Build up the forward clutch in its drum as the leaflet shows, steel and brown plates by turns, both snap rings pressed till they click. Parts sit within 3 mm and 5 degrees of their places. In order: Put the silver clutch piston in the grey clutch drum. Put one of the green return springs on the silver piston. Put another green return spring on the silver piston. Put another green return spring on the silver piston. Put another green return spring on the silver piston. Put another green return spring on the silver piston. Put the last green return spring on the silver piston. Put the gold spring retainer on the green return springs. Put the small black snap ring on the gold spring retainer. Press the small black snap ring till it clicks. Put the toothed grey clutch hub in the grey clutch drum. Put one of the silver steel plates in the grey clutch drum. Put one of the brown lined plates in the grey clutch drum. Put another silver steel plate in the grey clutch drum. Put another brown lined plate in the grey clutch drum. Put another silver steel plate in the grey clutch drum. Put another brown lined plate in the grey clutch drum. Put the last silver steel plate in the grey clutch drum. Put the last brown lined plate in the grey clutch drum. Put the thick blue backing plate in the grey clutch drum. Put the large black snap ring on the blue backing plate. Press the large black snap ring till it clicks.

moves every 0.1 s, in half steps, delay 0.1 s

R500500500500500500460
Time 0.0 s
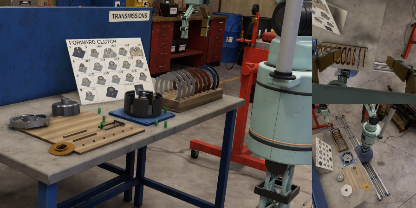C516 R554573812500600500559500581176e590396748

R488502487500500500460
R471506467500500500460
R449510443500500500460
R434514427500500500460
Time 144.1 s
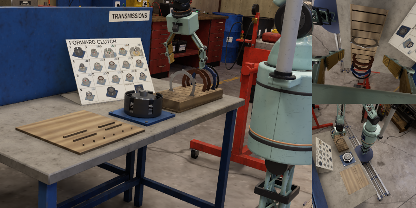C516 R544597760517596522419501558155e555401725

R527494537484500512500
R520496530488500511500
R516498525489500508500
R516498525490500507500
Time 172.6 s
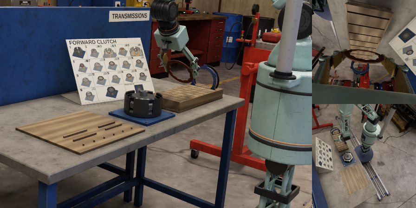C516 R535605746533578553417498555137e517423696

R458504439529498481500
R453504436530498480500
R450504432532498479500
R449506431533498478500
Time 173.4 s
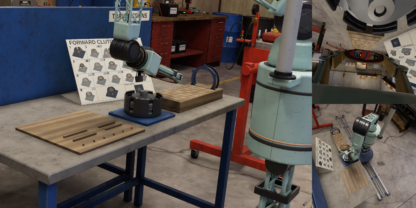C516 R515607718550535579415499553137e489463650

R448510429533496478500
R447514427532496479500
R448520429527496483500
R451526434521496487500
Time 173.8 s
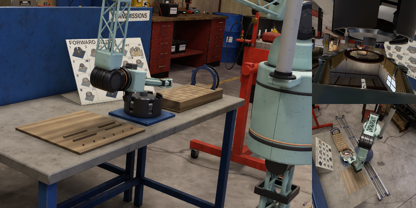C516 R502609700552507585414500552137e482488633

R467530455512498493500
R482530479
R494520499
R498508504
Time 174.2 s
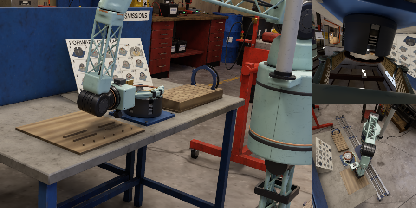C516 R497615693551499586414500551137e481500628

R500502503
hold
hold
hold
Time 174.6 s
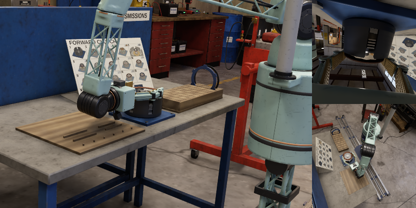C516 R497615693551500586414500551137e481500628

R500508503
R500514503
hold
R500502500500500500511
R500500500
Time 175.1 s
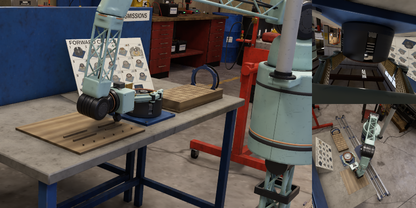C516 R497617693551500586414500551137e480502628

R500500500498500501500
hold
hold
hold
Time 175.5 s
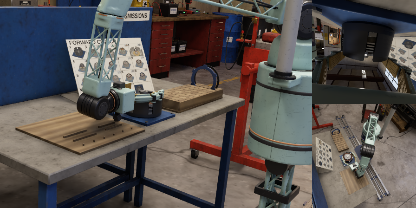C516 R497617693551501586414500551148e481501628

R501498502500500500508
R509482513
R521466529497500502500
R540462555489502508500
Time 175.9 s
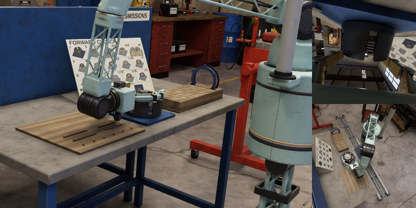C516 R500613696551501586414500551156e481497630

R553466573479502513500
R556472580473502517500
R554478574468504521500
R552482571465504523500
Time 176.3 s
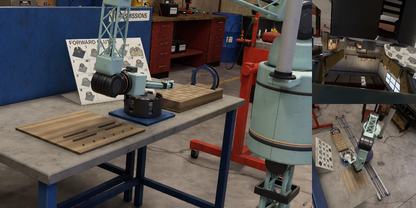C516 R509608710550518585414499551156e485473644

R553482573465504523500
R553482573467504522500
R552484571465504520500
R553484573465504520500
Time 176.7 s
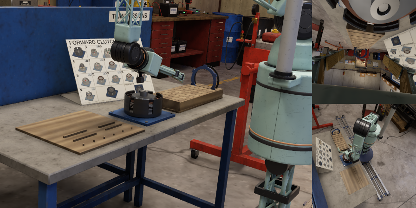C516 R521605726546544577415498553156e496447665

R554484574467504522500
R551486569468502521500
R547486564470502520500
R545488561471502519500
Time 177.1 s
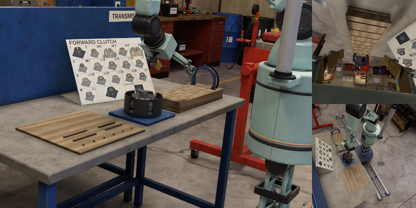C516 R532602741539567563416498554156e514425689

R541490559475502516500
R540490555476502515500
R538490552478502514500
R538490552479502515500
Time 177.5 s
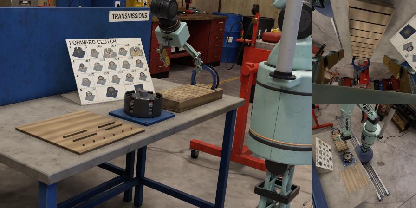C516 R540600753531582548417499556156e532412709

R537490550479502515500
R537490550481500514500
R534492550481500514500
R533492548479502513500
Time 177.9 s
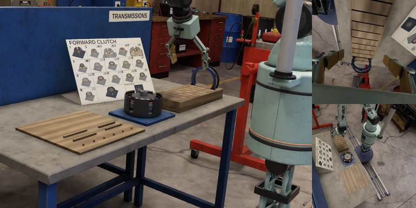C516 R548598764522591534417499556156e551404725

R532494544481502511500
R527496537485502511500
R525496534487500509500
R525494534487500509500
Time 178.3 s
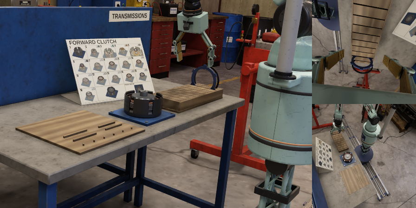C516 R555597773514597520418499557156e565400736

R524494532489502508500
R520496530490502507500
R519498529490500507500
R521498529489500505500
